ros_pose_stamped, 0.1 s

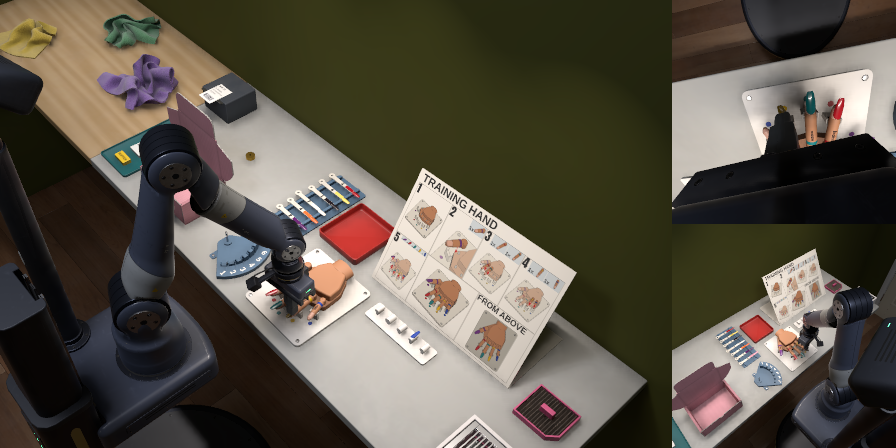R 349 -124 53, 0 -1 -100, -10 99 -1, 0. Base. Camera -288 -1006 1444, 46 52 -72, 75 -66 -1
pose: {position: {x: 0.3488, y: -0.1239, z: 0.0531}, orientation: {x: -0.052, y: 0.999, z: -0.005, w: 0.001}}
gripper: {position: 0.0000}
base: {forward: 0.0000, left: 0.0000, turn_left: 0.000}

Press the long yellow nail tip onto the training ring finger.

pose: {position: {x: 0.3487, y: -0.1241, z: 0.0581}, orientation: {x: -0.052, y: 0.999, z: -0.005, w: 0.002}}
gripper: {position: 0.0003}
base: {forward: 0.0000, left: -0.0001, turn_left: 0.000}
